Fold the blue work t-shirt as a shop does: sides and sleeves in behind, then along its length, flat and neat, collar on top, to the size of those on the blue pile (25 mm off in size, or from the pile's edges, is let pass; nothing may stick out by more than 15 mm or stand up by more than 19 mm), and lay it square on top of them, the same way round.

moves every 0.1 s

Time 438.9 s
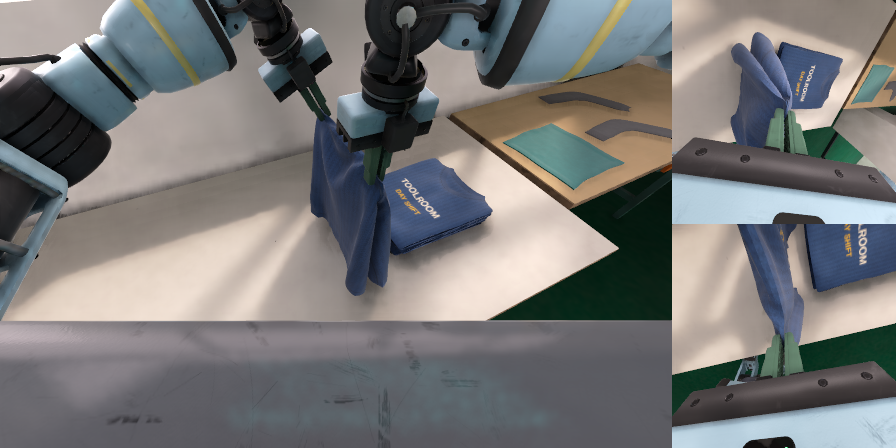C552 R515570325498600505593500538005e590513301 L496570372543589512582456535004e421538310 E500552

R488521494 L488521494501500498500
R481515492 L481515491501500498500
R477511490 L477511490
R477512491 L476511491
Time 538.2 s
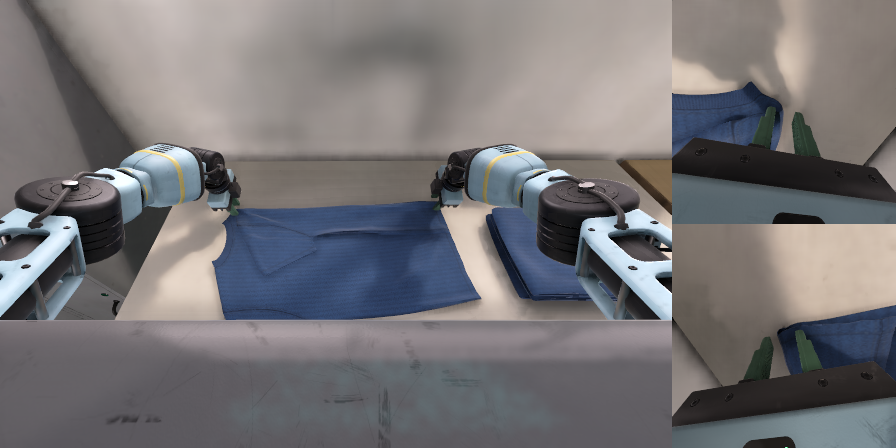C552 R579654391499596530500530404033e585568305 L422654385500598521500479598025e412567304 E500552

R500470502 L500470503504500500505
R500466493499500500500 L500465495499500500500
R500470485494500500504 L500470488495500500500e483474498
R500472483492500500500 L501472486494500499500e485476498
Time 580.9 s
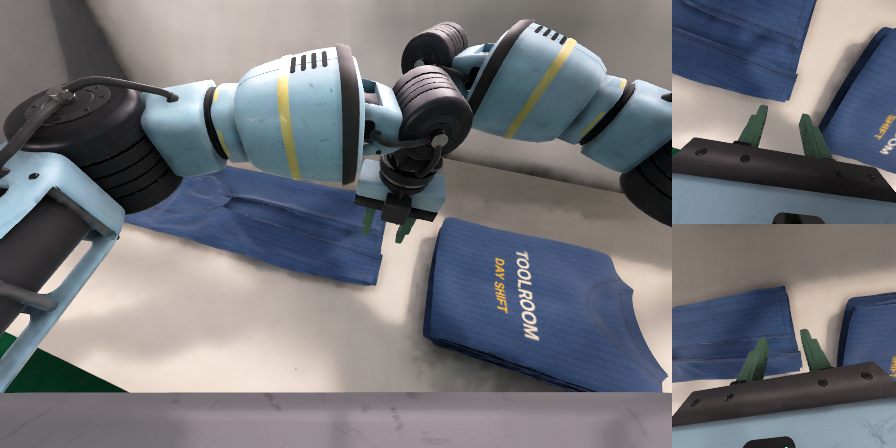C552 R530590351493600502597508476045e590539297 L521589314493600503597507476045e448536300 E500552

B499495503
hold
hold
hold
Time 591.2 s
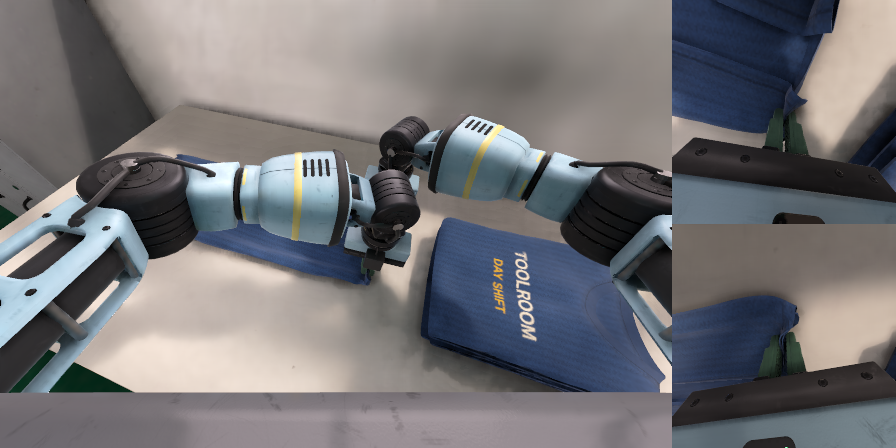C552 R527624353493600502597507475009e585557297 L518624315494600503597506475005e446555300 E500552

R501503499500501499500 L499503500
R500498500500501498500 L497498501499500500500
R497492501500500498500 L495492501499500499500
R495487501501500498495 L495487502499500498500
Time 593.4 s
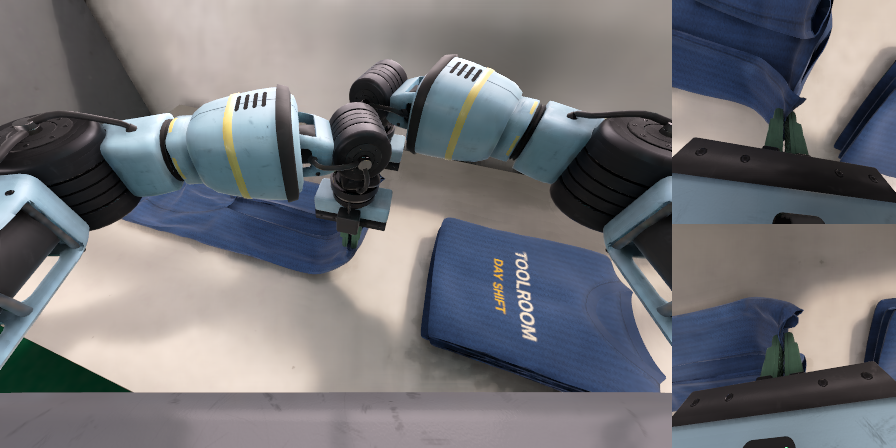C552 R518602355503600508596499474004e575544300 L508602317500600500597500474005e432544301 E500552

L500500500500500499500 B502507500
B506515500
B509522500
B510527500
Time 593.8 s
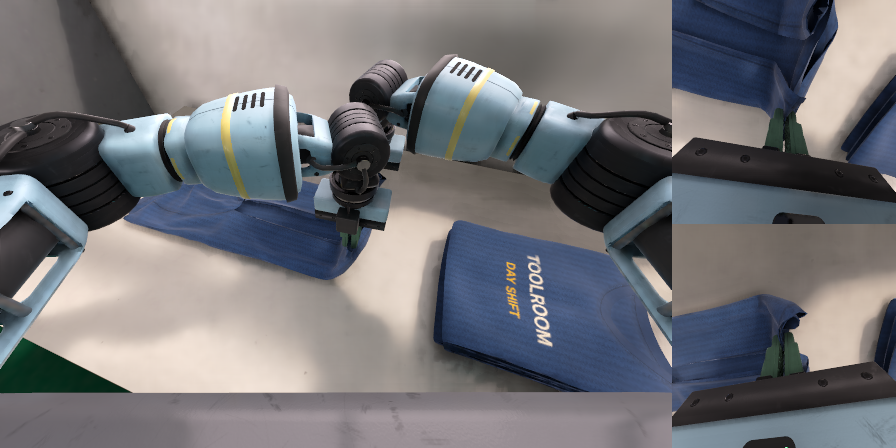C552 R518602355503600508596499474004e575544301 L508601317500600500597499474005e431544301 E500552

B511530500
B510529500
B509524500
B506517500
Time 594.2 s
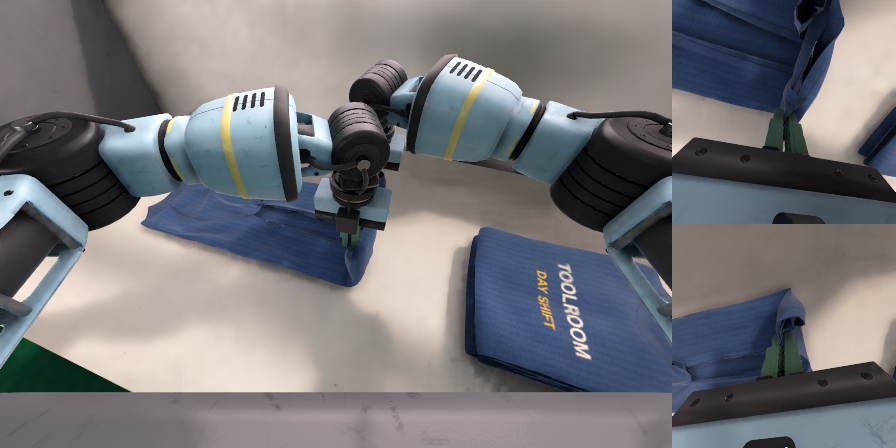C552 R519602355504600508596499474004e577544300 L508602317501600500597499474005e433544300 E500552

B503509500
hold
hold
hold
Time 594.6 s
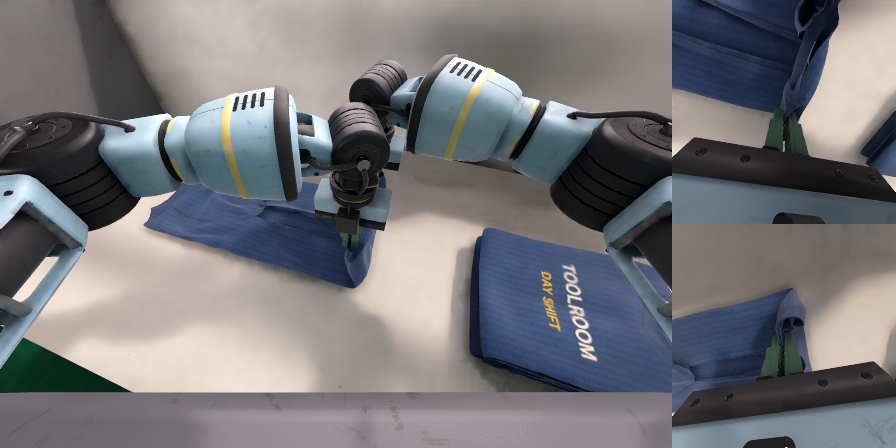C552 R518602355503600508596499474004e575544301 L508601317501600500597499474005e431544301 E500552

hold
hold
hold
hold
hold
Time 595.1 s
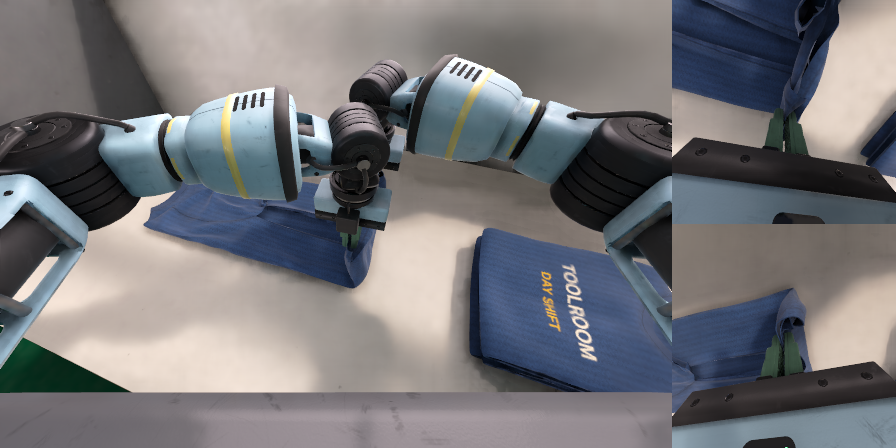C552 R518602355503600508596499474004e575544300 L508602317501600500597499474005e431544301 E500552

R499488500 L500488500
R499475499 L500476499
R499470499 L500471499501500501500
R500474499 L500475498
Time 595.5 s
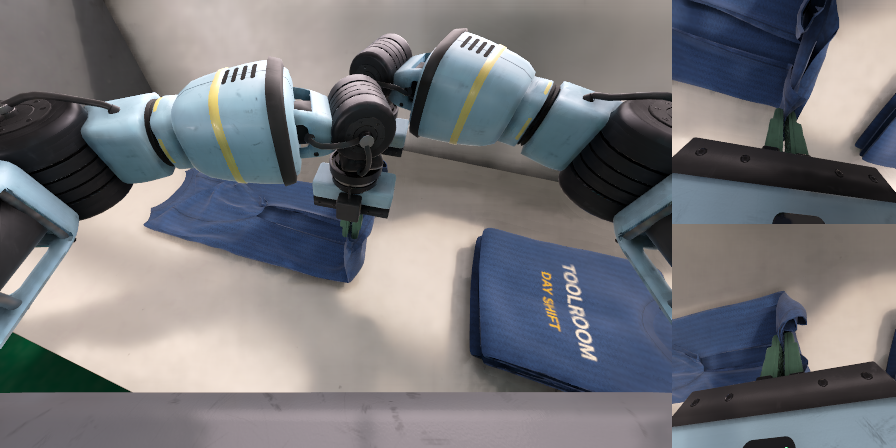C552 R518592355503600508596499474004e575540301 L508592317500600500597500474005e432540301 E500552

R500476499 L501475499
R500476499 L500476500
R500475499500499500500 L500475500
R499475499 L499475499
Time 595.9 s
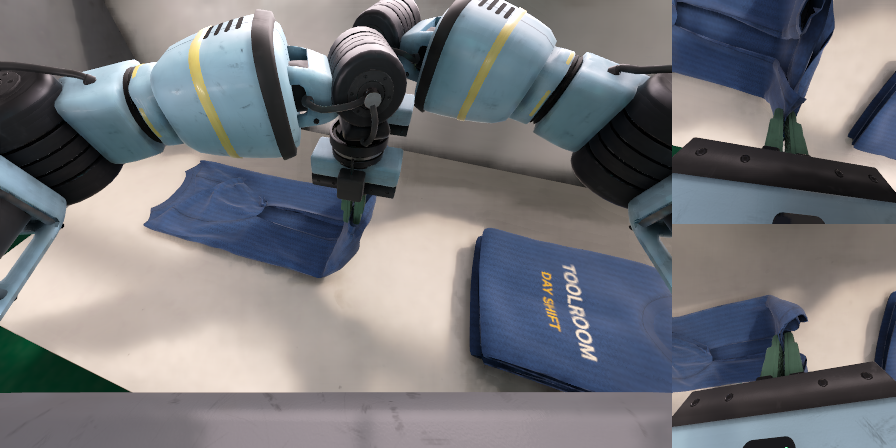C552 R518581354503600508597499474004e575535300 L508581317500600500597500474005e432534301 E500552

R499475499 L500475499
R500475500 L500475499
R500475500 L500475499
R500477499 L499477499
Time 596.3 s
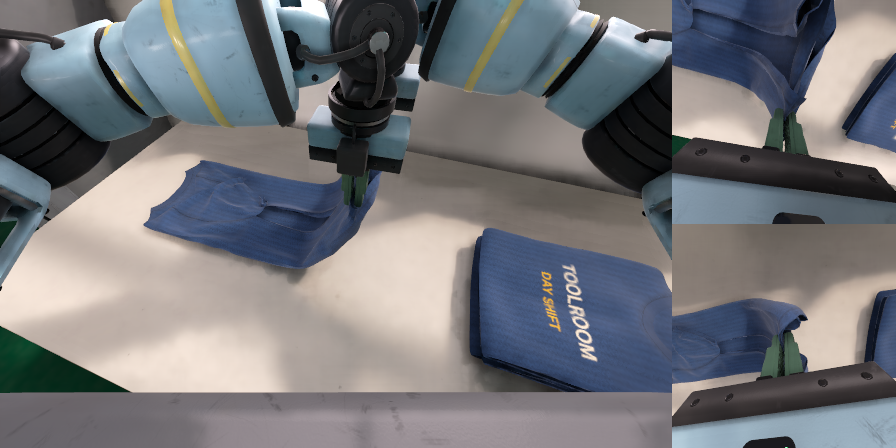C552 R518571354503600508597499474004e574529300 L508570316500600500597500475005e433528300 E500552

R499486499 L500486500
R500495500 L500495500
hold
hold
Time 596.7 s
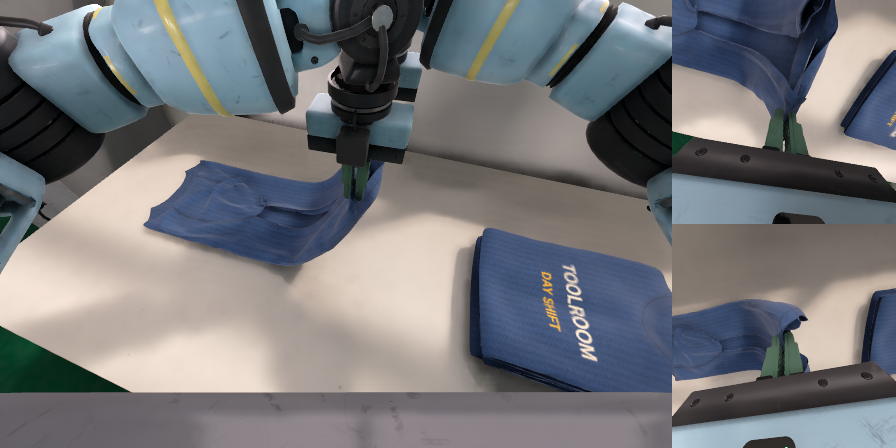C552 R518568354503600508597499474004e573527300 L508568316499600500597501475005e433526300 E500552

hold
L500500500500501499500
B500501500
B501504500
B503508500
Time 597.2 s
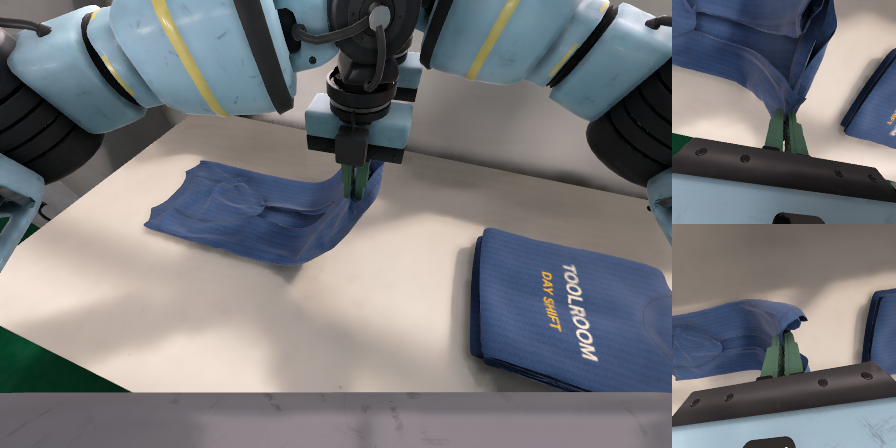C552 R518568354503600508597499474004e573527300 L508568316500600500596500474005e432526300 E500552

B505513500
B506518500
B508522500
B509525500
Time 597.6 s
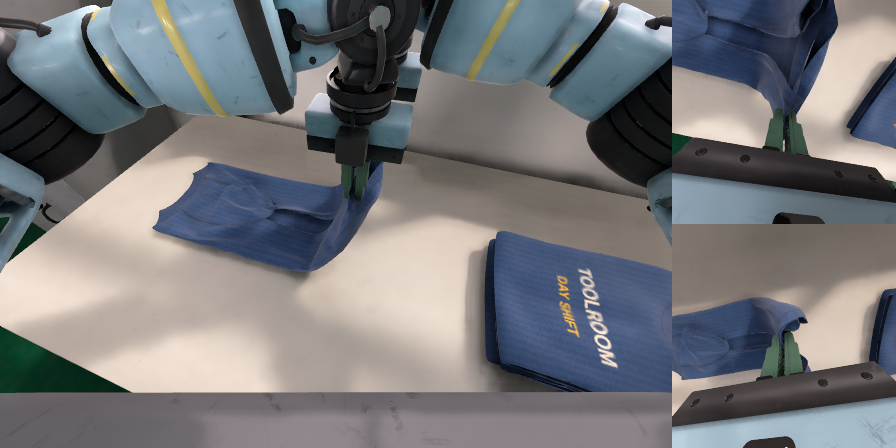C552 R518568354503600508597499474004e572527300 L508568316500600500596500474005e431526300 E500552

R499500500 B510528500
B511531500
B512533500
B512535500
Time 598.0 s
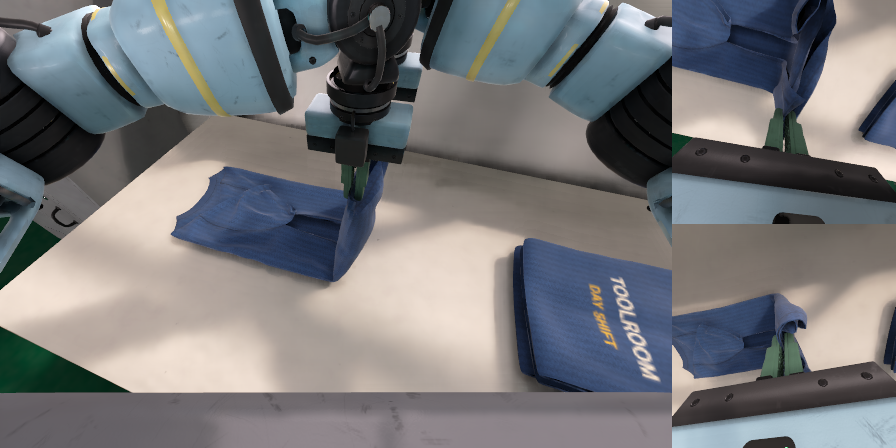C552 R518568354503600508597499474004e573527300 L508568316500600500596500474005e433526300 E500552

B513537500
B513538500
B513538500
B513537500
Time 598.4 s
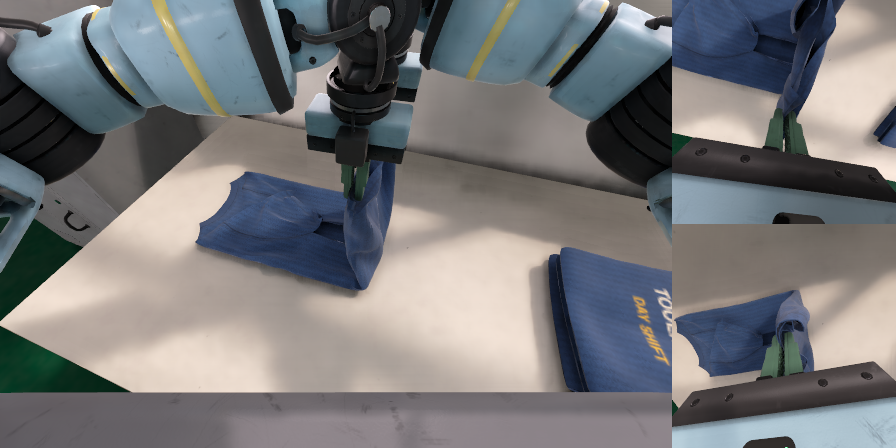C552 R518568354503600508597499474004e573527300 L508568316500600500596500474005e433526300 E500552

B513536500
B513535500
B512533500
B511531500
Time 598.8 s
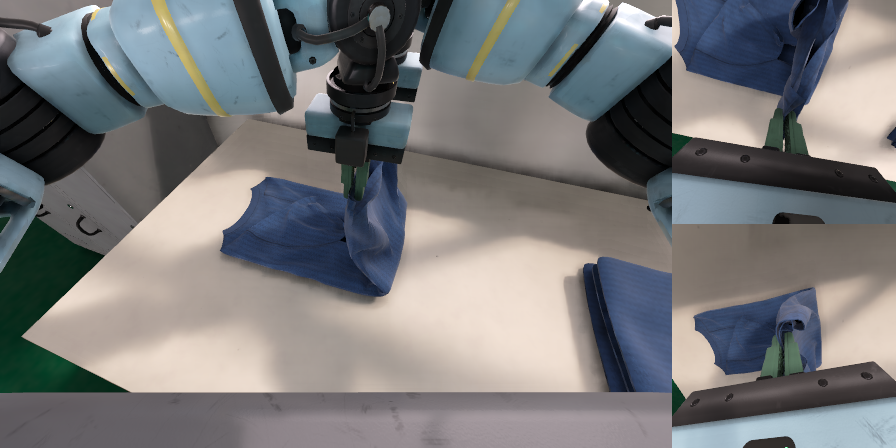C552 R518568354503600508597499474004e574527299 L508568316500600500596500474005e433526300 E500552

B510528500
B509525500
B507521500
B506517500
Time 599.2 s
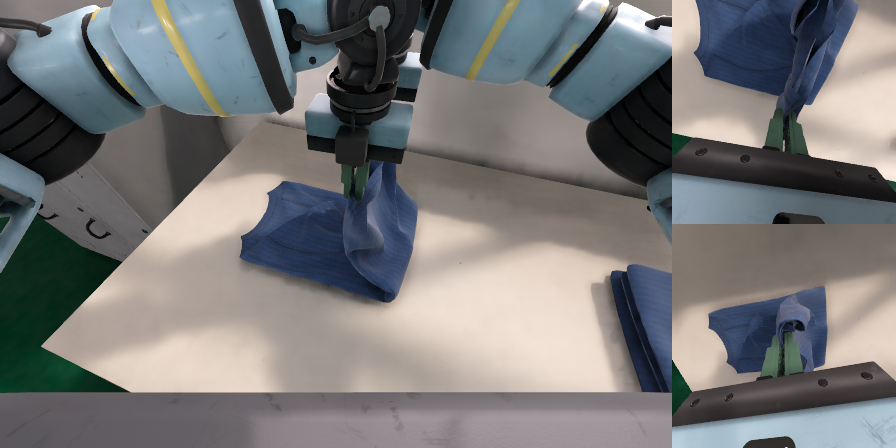C552 R518568354503600508597499474004e574527299 L508568316500600500596500474005e433526300 E500552

B505513500
B503509500
B501504500
hold
